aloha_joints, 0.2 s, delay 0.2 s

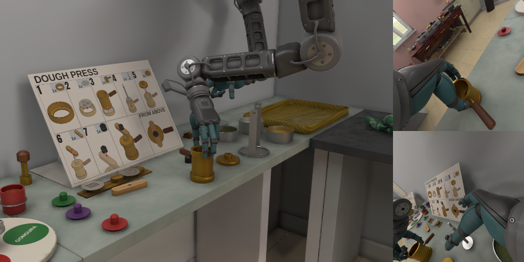R joints -54 45 -48 109 66 59 21, 88 -149 940, 56 70 -44, 78 -63 0, 96, tips 15 -12 123, 23 106 124, 6 106 125, -10 40 66. L joints -23 -3 -36 99 -44 -107 128, 212 119 850, -2 1 -100, 9 -100 -1, 67, tips 15 -6 124, 24 -87 125, 6 -88 125, -10 -41 66. Torso joints 557. Base. Camera 530 1165 1215, -27 -92 -28, -96 28 1
[-0.410, -0.044, -0.626, 1.734, -0.773, -1.862, 2.234, 0.69, 0.015, -0.006, 0.124, 0.024, -0.087, 0.125, 0.006, -0.088, 0.125, -0.010, -0.041, 0.066, -0.942, 0.790, -0.833, 1.903, 1.146, 1.034, 0.371, 1.00, 0.015, -0.012, 0.123, 0.023, 0.106, 0.124, 0.006, 0.106, 0.125, -0.010, 0.040, 0.066, 0.557, 0.000, 0.000, 0.000]

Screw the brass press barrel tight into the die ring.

[-0.410, -0.044, -0.626, 1.734, -0.773, -1.862, 2.234, 0.62, 0.015, -0.006, 0.124, 0.024, -0.079, 0.125, 0.007, -0.082, 0.125, -0.010, -0.041, 0.066, -0.942, 0.790, -0.833, 1.903, 1.146, 1.034, 0.371, 1.00, 0.015, -0.012, 0.123, 0.023, 0.106, 0.124, 0.006, 0.106, 0.125, -0.010, 0.040, 0.066, 0.557, 0.000, 0.000, 0.000]
